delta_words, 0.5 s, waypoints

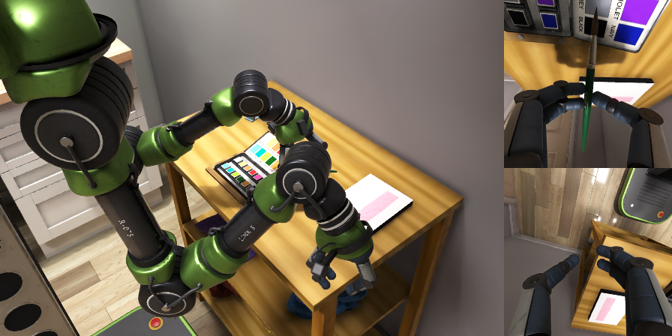R 111 670 474, 0 100 0, -84 0 54, 25, tips 0 -21 145, 12 21 147, -12 20 147. L 88 692 786, 28 90 -33, 81 -4 59, 7, tips 0 12 129, 12 -11 130, -12 -11 130. Base. Camera 771, -4 65 76, 100 6 0

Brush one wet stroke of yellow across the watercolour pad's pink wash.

R away 1t500499500i500500500m500500500 L right 105 down 5 near 75 tipaway 7 cw 8 tipright 11 close 7t500496498i500503499m500504498 B500500500
